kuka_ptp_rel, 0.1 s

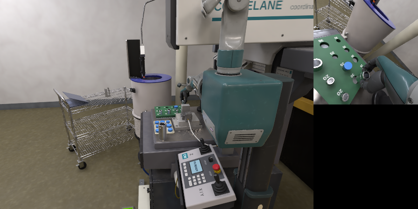R joints -31 43 89 68 36 -71 -5, 39 -818 97, 0 1 -100, 29 -96 -1, 23, tips 15 28 124, 23 66 125, 6 66 125, -10 43 56, -22 42 51. Torso joints 788. Base. Camera 293 559 610, -2 -93 -36, -100 3 -3

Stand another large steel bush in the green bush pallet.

PTP_REL {A1 0.28, A2 -0.19, A3 -0.32, A4 -0.60, A5 -0.03, A6 0.74, A7 -0.31}
GRIP(8.5)
SET_thumb({thumb_x 0.9, thumb_y 1.9, thumb_z 0.0})
SET_index({index_x -0.9, index_y -1.0, index_z -1.0})
